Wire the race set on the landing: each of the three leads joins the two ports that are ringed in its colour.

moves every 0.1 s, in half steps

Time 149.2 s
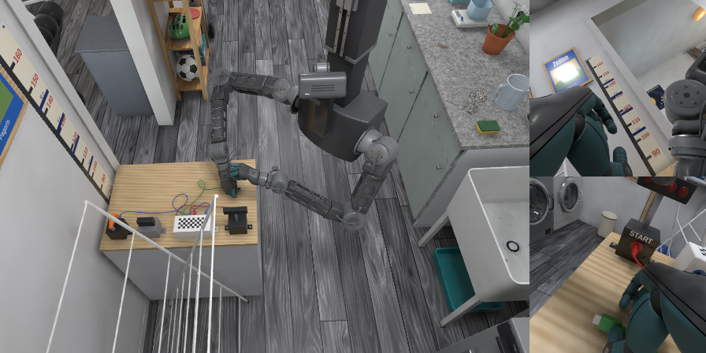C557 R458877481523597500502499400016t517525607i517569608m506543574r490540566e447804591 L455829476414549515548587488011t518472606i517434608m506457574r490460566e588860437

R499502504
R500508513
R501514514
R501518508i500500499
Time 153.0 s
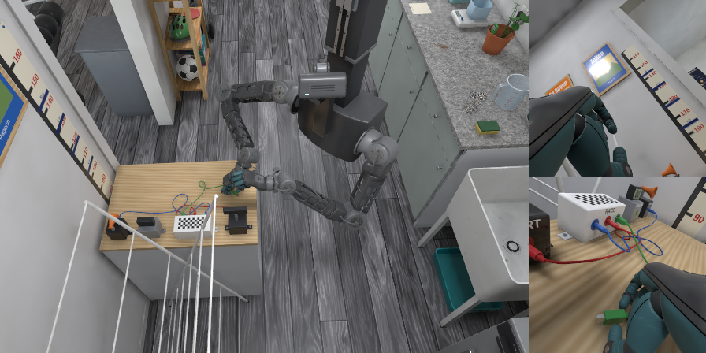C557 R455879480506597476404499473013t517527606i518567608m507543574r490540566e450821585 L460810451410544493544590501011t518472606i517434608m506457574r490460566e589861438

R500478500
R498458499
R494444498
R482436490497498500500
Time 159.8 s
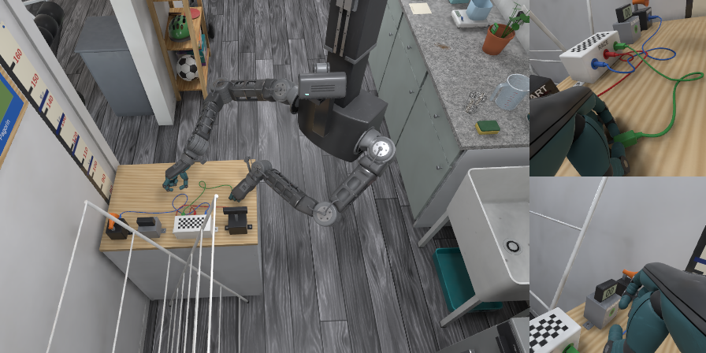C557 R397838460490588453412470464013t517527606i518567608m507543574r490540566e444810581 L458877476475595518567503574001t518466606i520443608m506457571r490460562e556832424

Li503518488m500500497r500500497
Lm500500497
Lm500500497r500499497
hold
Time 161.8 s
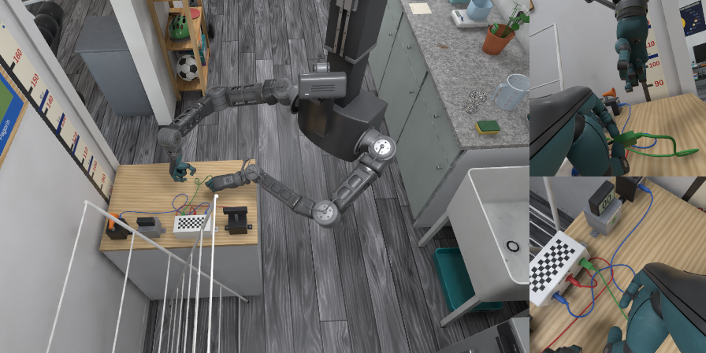C557 R412836476567573488426566485017t517524606i517569608m507543574r490540566e439807565 L432849472440579513578554531001t518466606i519443608m506456563r490457556e553820418

R510500513510504479500 L435470487479536540500
R505500507506502490500 L451480493484528528500
L468488494490518518500
L484494497497508510500
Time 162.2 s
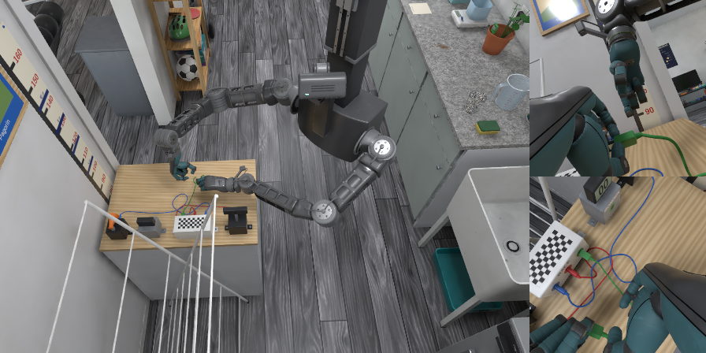C557 R413836478572569489431571488017t517524606i517569608m507543574r490540566e439807563 L422845471430569517571569511001t518466606i519443608m506456563r490457556e552821419

hold
hold
hold
R506506500498500499500
R514514499498500496500
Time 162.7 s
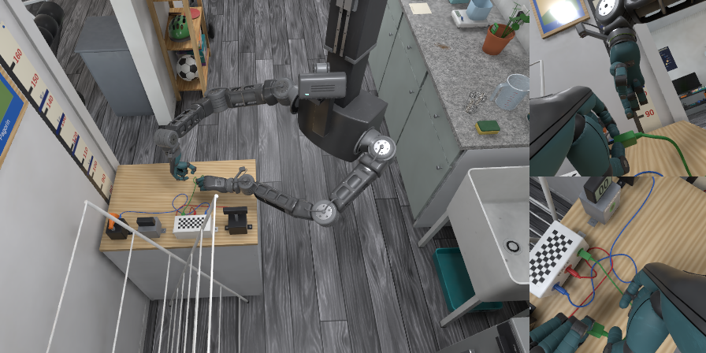C557 R413836477572569489431571488017t517524606i517569608m507543574r490540566e439807563 L422845471429568518570570511001t518466606i519443608m506456563r490457556e553822420

R527526499497502495500
R534534497495502493500e506510524
R537536497495502493500
R534532497
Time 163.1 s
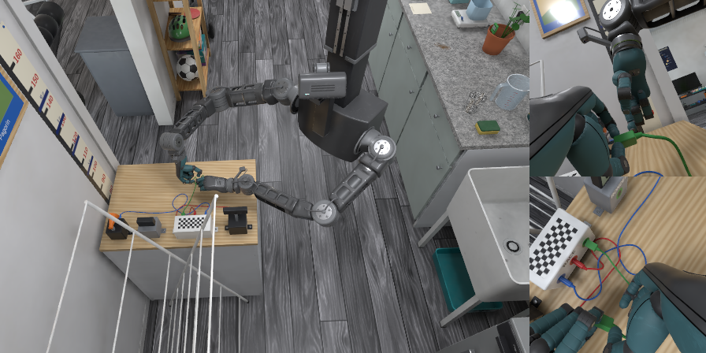C557 R419842477575565487434574486017t517524606i517569608m507543574r490540566e440809567 L422845471429568518570570511001t518466606i519443608m506456563r490457556e553822420

R528526498497500497500
R524522496498500499500
R515514497
R510510498
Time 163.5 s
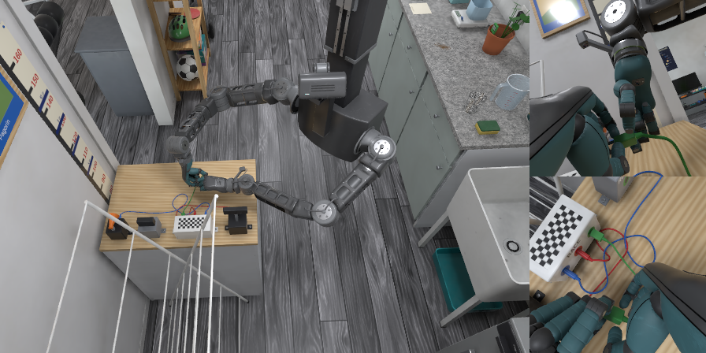C557 R424847476575564486434574486017t517524606i517569608m507543574r490540566e441811569 L422845471429568518570570511001t518466606i519443608m506456563r490457556e553822420

hold
hold
hold
Rt501505500i501495500
hold
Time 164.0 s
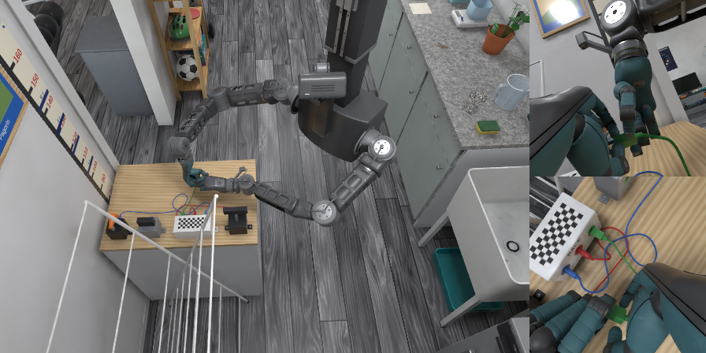C557 R425847476575564486434574486015t517525606i517568608m507543574r490540566e441811569 L422845471429568518570570511001t518466606i519443608m506456563r490457556e553822420

Rt500504500i500495500
Rt500502500i501495500
Ri501495500
Rt500502500i501495500
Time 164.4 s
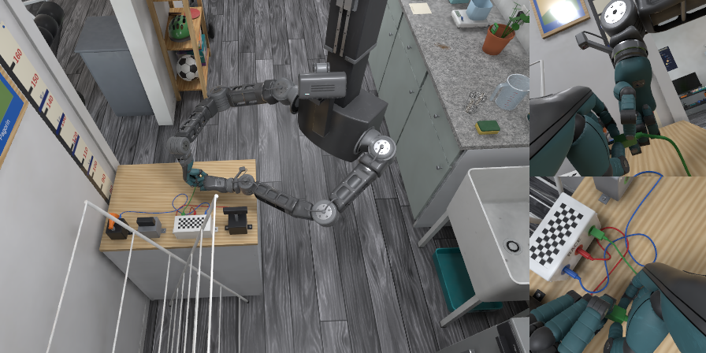C557 R425847476575564486434574486007t518530607i518562608m507543574r490540566e441811569 L422845471429568518570570511001t518466606i519443608m506456563r490457556e553822420

Rt500503500i499500500
Rt500504500
Rt501510495i502489494m500500499r500500499
Rt503519488i505478486m500500497r500500497
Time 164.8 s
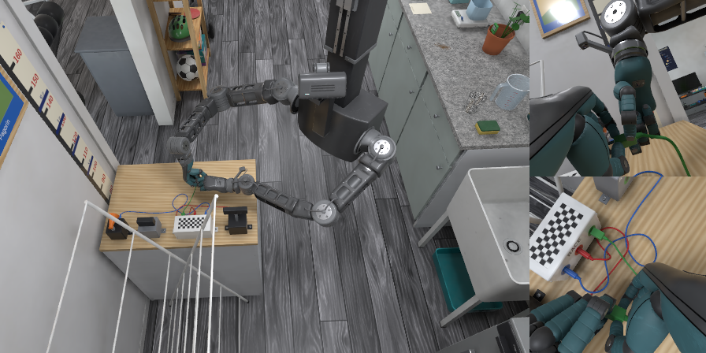C557 R425847476575564486434574486004t518533606i518561608m507543574r490540565e441811569 L422845471429568518570570511001t518466606i519443608m506456563r490457556e553822420

Rt504526481i507472478
Ri506474480m500500497r500500497
Rt503527482i506473480m500500497r500500497
R500500500t503526483m500500497 Lt503482490i504519486m500499500
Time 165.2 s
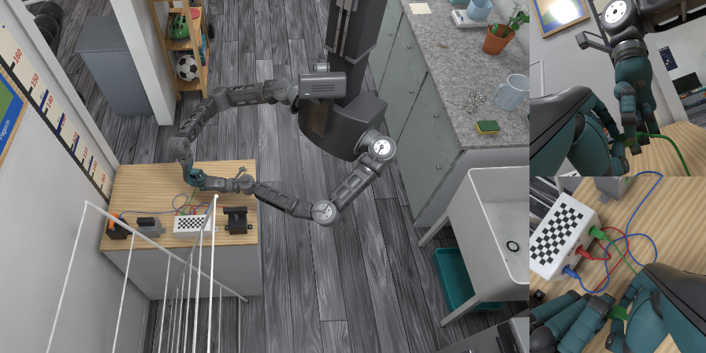C557 R425847476575564486434574486001t518535605i518559607m507543569r490540561e441811569 L422845471429568518570570511001t518465606i519443609m506456563r490457556e553822420

Ri506473479m500500497r500500497
hold
Rm500500497r500501497
hold
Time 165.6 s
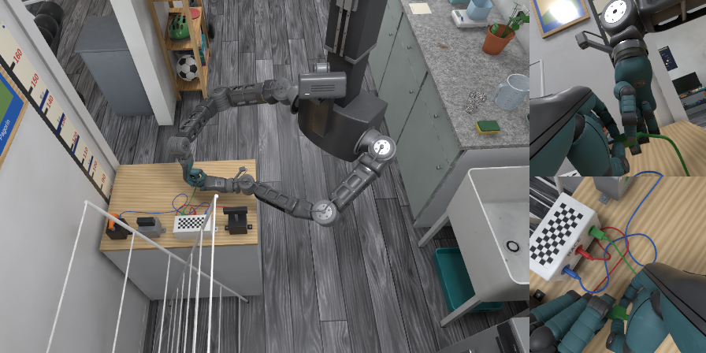C557 R425847476575564486434574486001t518535606i518560608m507543566r490541558e441811569 L422845471429568518570570511002t518466606i519443609m506455563r490457556e553822420

hold
Rm500501498r500501499 Lt502490496i502510494
Lt500500499i500501500
Lt500502500i500498500
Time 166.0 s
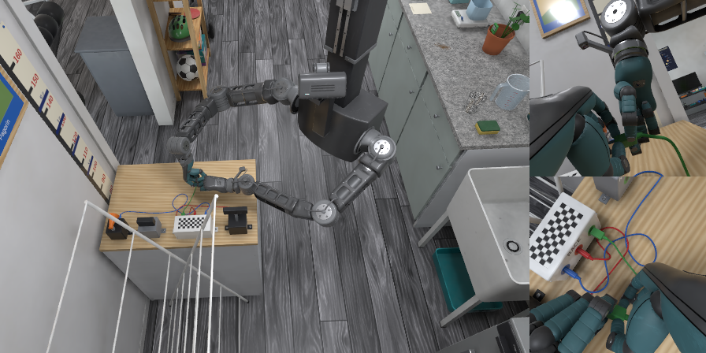C557 R425848476575564486434574486002t518535606i518560608m507544563r490542556e441811569 L422845471429568518570570511002t518466606i519443609m506455563r490457556e553822420

Lt500505501i499496500
Lt500508502i499491499m500501503r500501502
Lt499506501m500501506r500501505
Lt499501499i499496499m500500506r500501505
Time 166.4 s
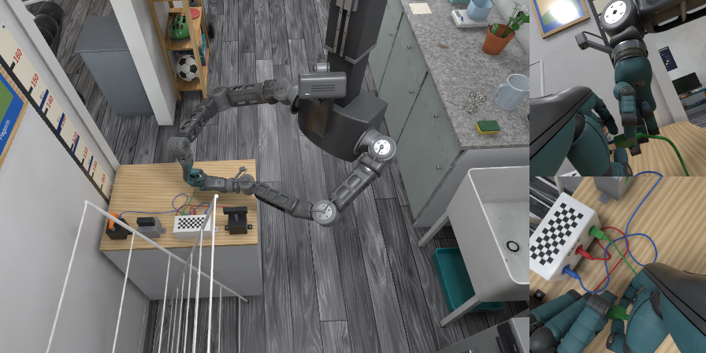C557 R425848476575564486434574486002t518535605i518560608m507544563r490542556e441811569 L422845471429568518570570511013t518473608i518435608m506456566r490458558e553822420

Lm500500506r500501506
Lm500501505r500501505
Lm500501504r500501504
L503498500
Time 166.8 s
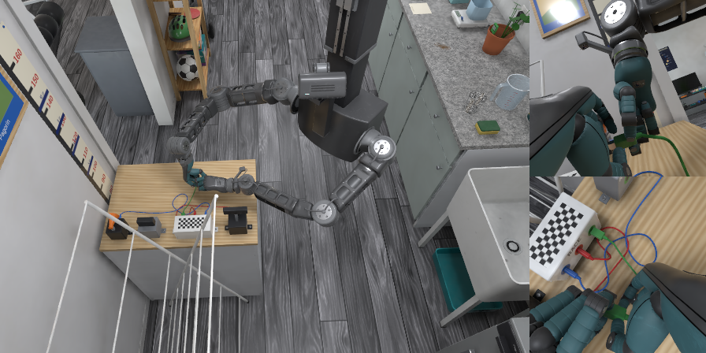C557 R425848476575564486434574486002t518535605i518560608m507544563r490542556e441811569 L422845471429568518570570511012t517472606i517434608m506457573r490460565e553822420

L508492496
R493502499500502503500 L518482494m500500501
R480506496498502509500 L528474492
R455512494497504519500 L528472492
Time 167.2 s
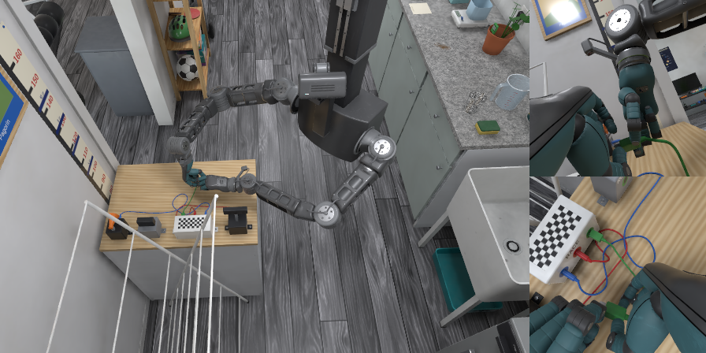C557 R423848476574566485432572486002t518535605i518560608m507544563r490542556e441811569 L425842471429568518570570511011t517472606i517434608m506457574r490460566e555820417

R430520491497504529500 L522476492
R408526488498506537500 L514484496
R397532486498508543500
R389534486497510547500
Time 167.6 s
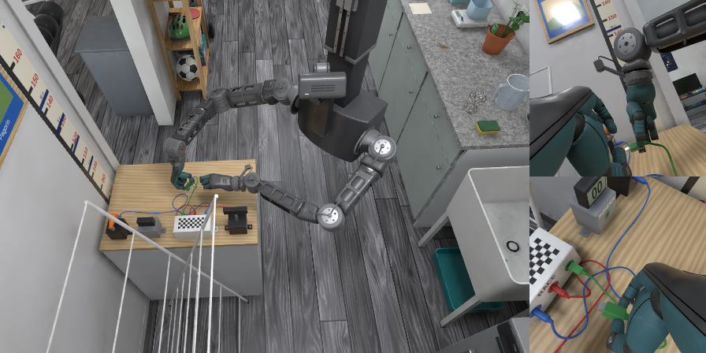C557 R405853473556581481417554488002t518535605i518560608m507544563r490542556e441811566 L429839469429568518570570511011t517472606i517434608m506457574r490460566e557819413

R387536486497510547500
R388536484497508547500
R389538483499508548500e499504473
R395538482500510547500e500508466
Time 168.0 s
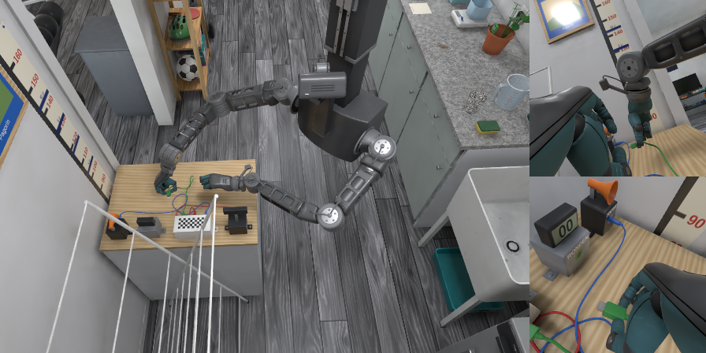C557 R382861470526594478404525493002t518535605i518560608m507544563r490542556e441813561 L429839469429568518570570511011t517472606i517434608m506457574r490460566e557819413

R404538477500508544500
R425538468500506534500
R451536462499504523500
R474530463500504513500 L500500500
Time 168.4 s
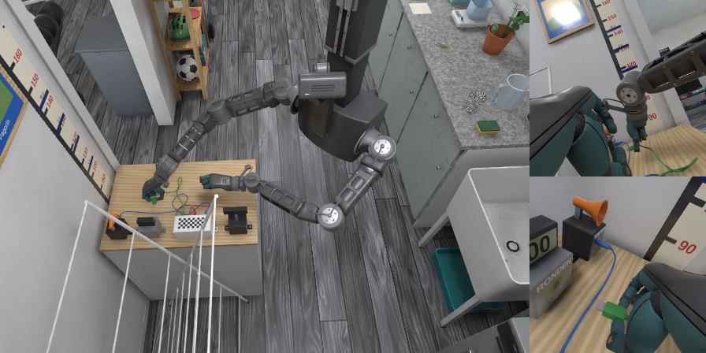C557 R365869465503597477400502497002t518535605i518560608m507544563r490542556e441816551 L429839469429568518570570511011t517472606i517434608m506457574r490460566e557819413

R490524471499502507500
R497514482
hold
hold
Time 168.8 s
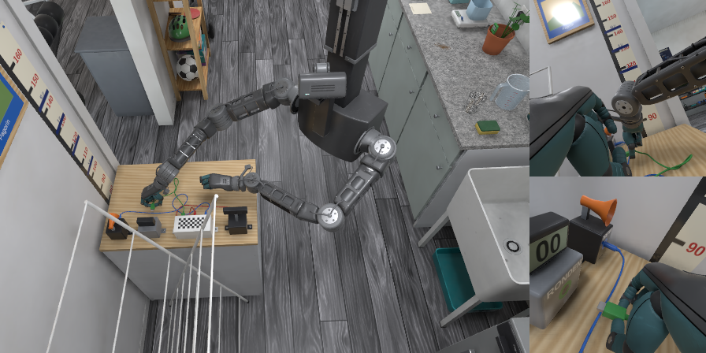C557 R364872460500597477400500498002t518535605i518560608m507544563r490542556e442817545 L429839469429568518570570511011t517472606i517434608m506457574r490460566e557819413

R500500500
hold
R500500494499500502500
R497498485498500506500
R498498472495500509500
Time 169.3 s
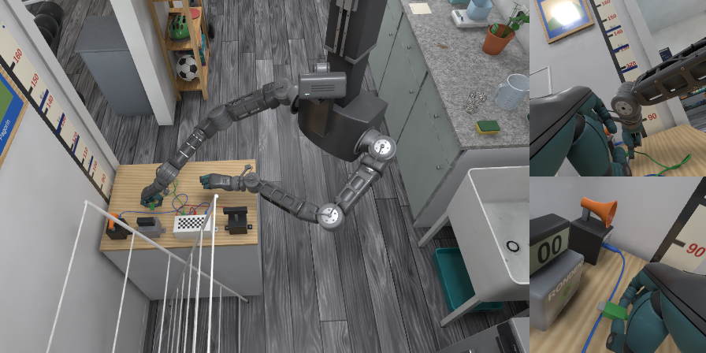C557 R363872459498597476400498498002t518535605i518560608m507544563r490542556e443817545 L429839470429568518570570511011t517472606i517434608m506457574r490460566e557819413

R502500457494500510500
R506502453494500510500
R506504455495500509500i507472478r500501499
R504502467
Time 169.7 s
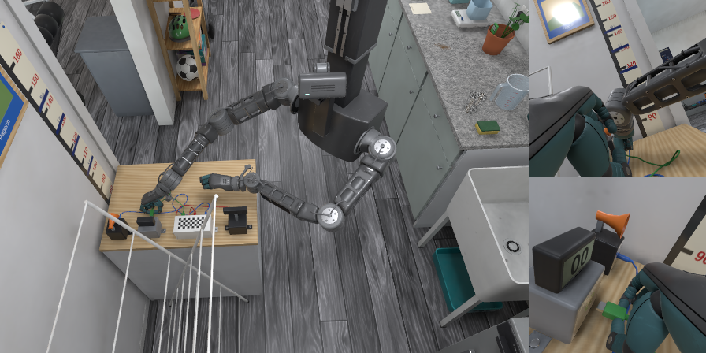C557 R364872450492596472400491498002t518535605i518560608m507544563r490543556e444819539 L429839469429568518570570511011t517472606i517434608m506457574r490460566e557819413

R502500478497502503500
R502498486
R503498487500502500500
R503496487
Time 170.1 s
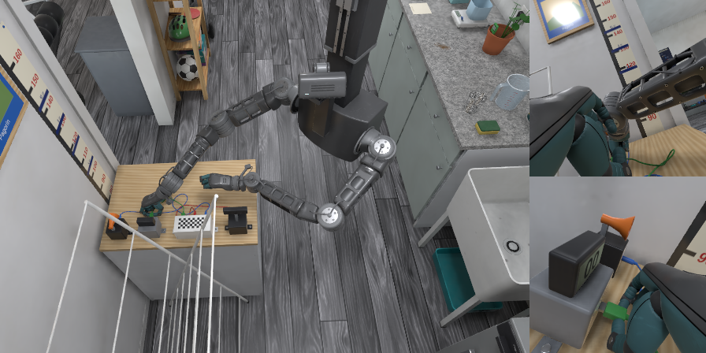C557 R364873448490595472401490500002t517535605i518560608m507544563r490543555e445819536 L429839470429568518570570511011t517472606i517434608m506457574r490460566e557819413

hold
R503498490
hold
hold
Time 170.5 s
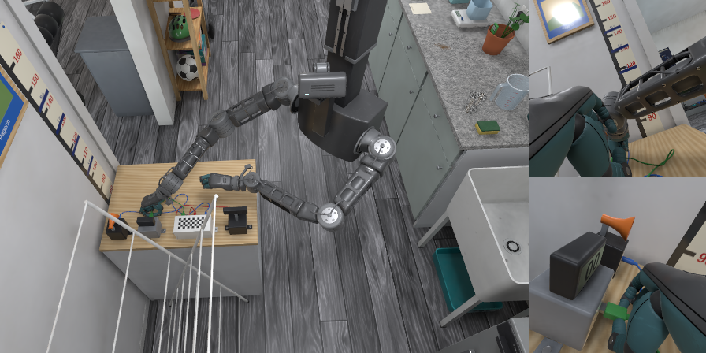C557 R364872448490596472401490500001t516536605i518560608m507544563r490543555e445819535 L429839470429568518570570511011t517472606i517434608m506457574r490460566e557819413

R503498490498502499500
R503498490497504497500
R504496485498504496500
R507496482500504494500t506524484i507472477
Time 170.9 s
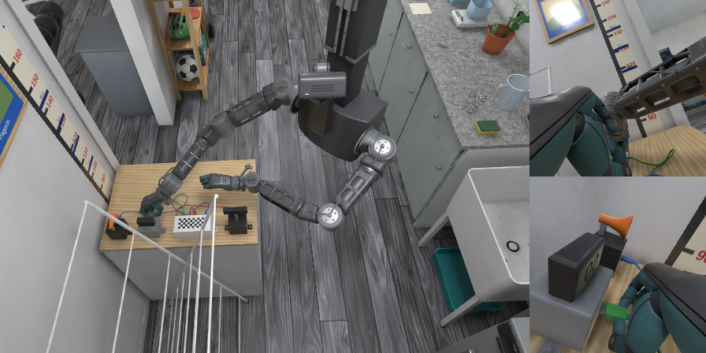C557 R364872448491595472400491503001t516536605i518560608m507544563r490543555e445819535 L429839470429568518570570511011t517472606i517434608m506457574r490460566e557819413

R508496481500502494500
hold
R507496480498498506500
R506496477500498513500
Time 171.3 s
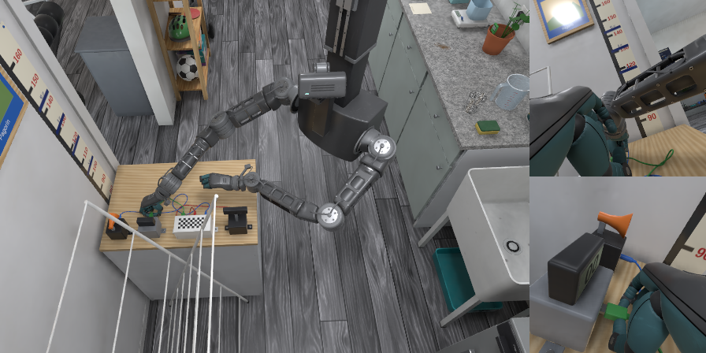C557 R364872447492596472400492504001t515536605i518560608m507544563r490543555e445819533 L429839470429568518570570511011t517472606i517434608m506457574r490460566e557819413

R506498474499498507500
R509496468498500496500
R510492464
R514490462498500496500
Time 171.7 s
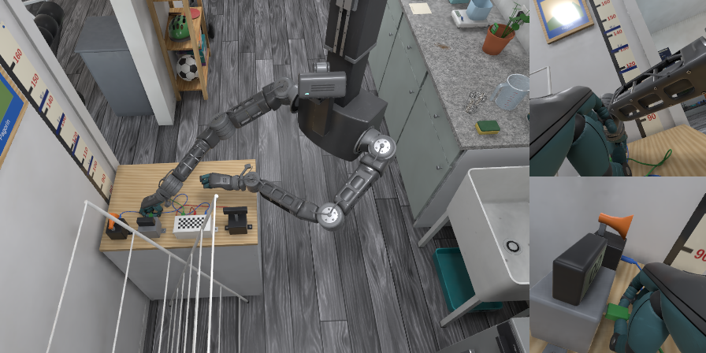C557 R363873446490596472401491506001t514536604i518560608m507544563r490543555e446819531 L429839470429568518570570511011t517472606i517434608m506457574r490460566e557819413

R513492469t507524483i507472478
R507496482499496502500
R503498490499492502500
R502498494500492500500
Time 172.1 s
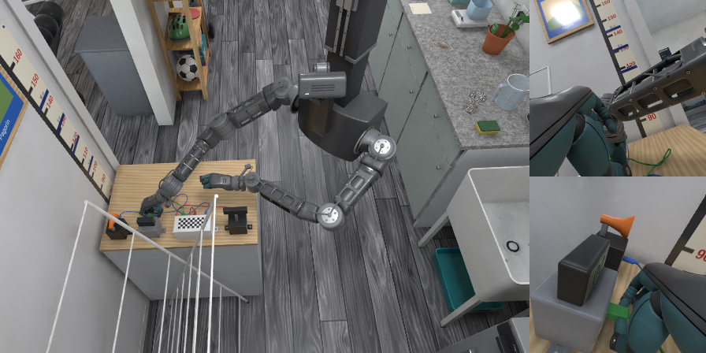C557 R364873446490595472400491505001t515537604i518561608m507544563r490543555e446819532 L429839470429568518570570511011t517472606i517434608m506457574r490460566e557819413

R502498494
hold
hold
R500500500500496500500e495492506
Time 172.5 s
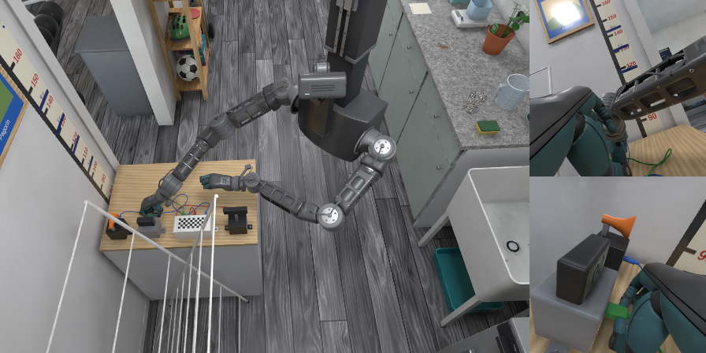C557 R364872446491595472400492503001t516537604i518561608m507544563r490543555e446819533 L429839470429568518570570511011t517472606i517434608m506457574r490460566e557819413

R496502507501494498500
R496502507
hold
R500500500
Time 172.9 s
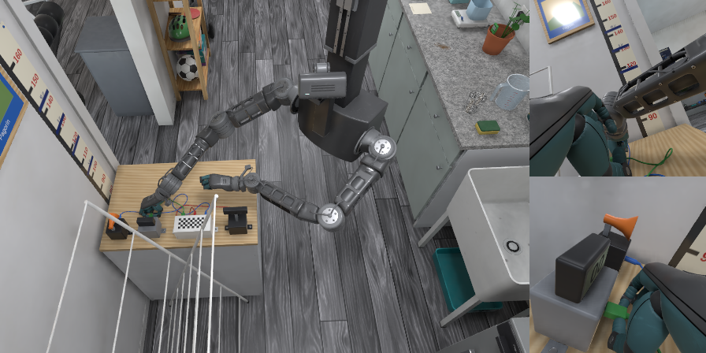C557 R364873446492596472400492500001t517536604i518560608m507544563r490543555e445818534 L429839469429568518570570511011t517472606i517434608m506457574r490460566e557819413

R501498493500502500500
R502498491
hold
hold
R501500498t503519489i505477485
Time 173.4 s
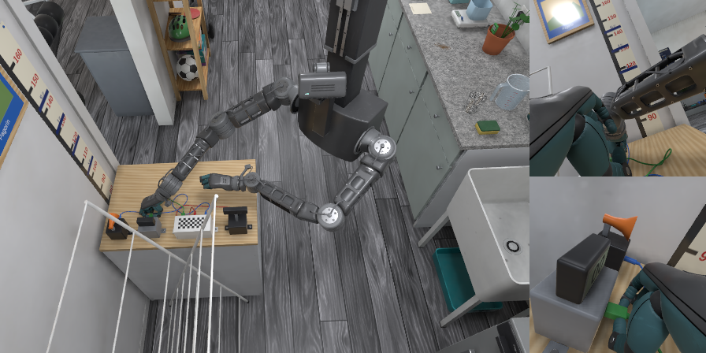C557 R364873446492596472400492502001t516536604i518561608m507544563r490543555e445818533 L429839470429568518570570511011t517472606i517434608m506457574r490460566e557819414

R500500500t501507497i502491496
R500502500t500499500i500501500
R502502501t500497500i499503500
R502498501t500495500i499504499
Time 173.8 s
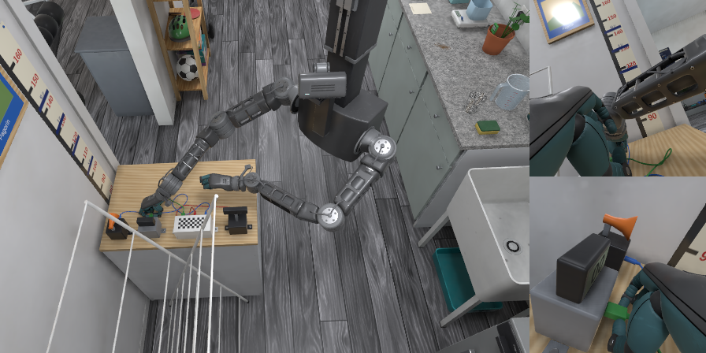C557 R364873446492596472400492501005t516533605i518564608m507544563r490543555e445818533 L429839469429568518570570511011t517472606i517434608m506457574r490460566e557819413

R500490503t500491501i499506499m500499505r500498504
R501476508t501493501m500500506r500497506
R501464517t501496501i500502500m500500506r500497507
R500452534m499500506r500499506
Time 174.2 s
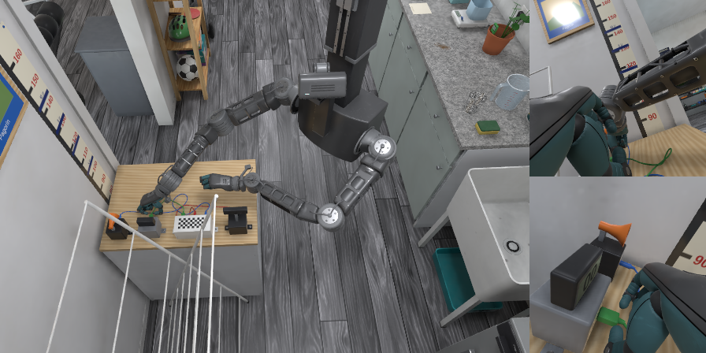C557 R364867448492596472400492501015t517526606i517568608m507544570r490540562e444817537 L429839469429568518570570511011t517472606i517434608m506457574r490460566e557819413

R500442550t500493501i499506500r500500504
R500434565t499491501i499509500m500500503
R500432575r500500501
R498430580t500497500m500500501r500500501
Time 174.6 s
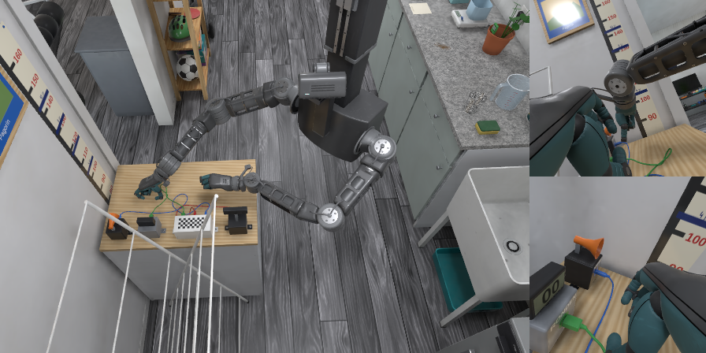C557 R364854462491596472400491501028t516517607i516577608m506544574r490540565e441814551 L429839469429568518570570511011t517472606i517434608m506457574r490460566e557819413

R498432574
R499446554e495472553
R499464536
R500482518
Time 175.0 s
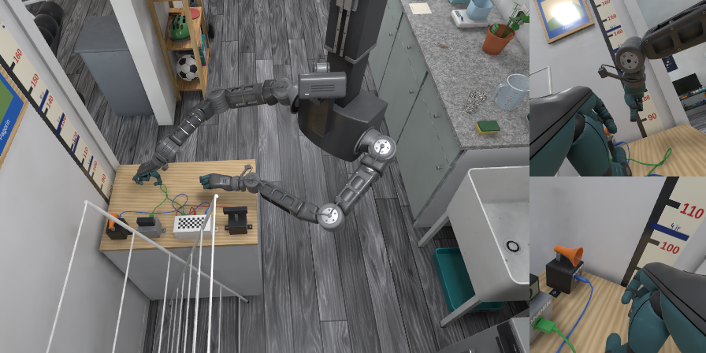C557 R364843472491596472400491501028t516517607i516577608m506544574r490540566e440809563 L429839469429568518570570511011t517472606i517434608m506457574r490460566e557819413

hold
R500500500
hold
hold
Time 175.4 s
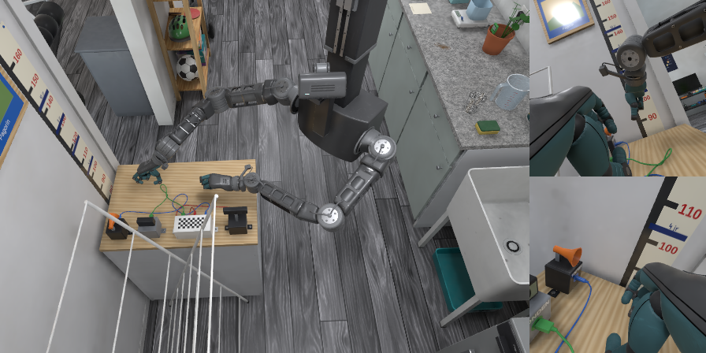C557 R364843473492596472400492501028t516517607i516577608m506544574r490540566e440808564 L429839469429568518570570511011t517472606i517434608m506457574r490460566e557819413

hold
hold
hold
hold
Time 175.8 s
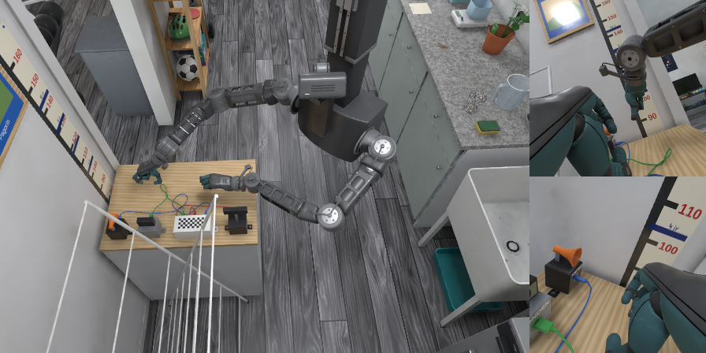C557 R364843473492596472400492501028t516517607i516577608m506544574r490540566e440808564 L429839469429568518570570511011t517472606i517434608m506457574r490460566e557819413

hold
hold
hold
hold
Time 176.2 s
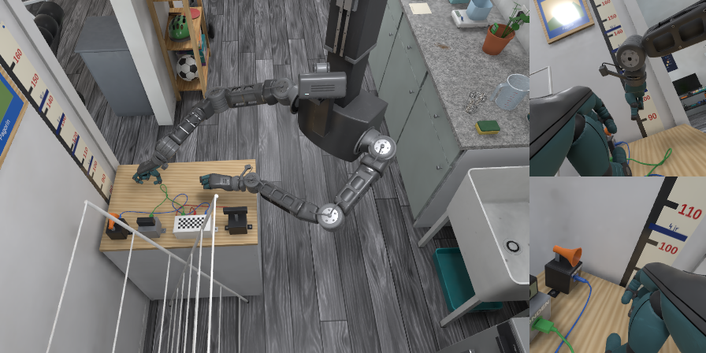C557 R364843473492596472400492501028t516517607i516577608m506544574r490540566e440808564 L429839469429568518570570511011t517472606i517434608m506457574r490460566e557819413

done
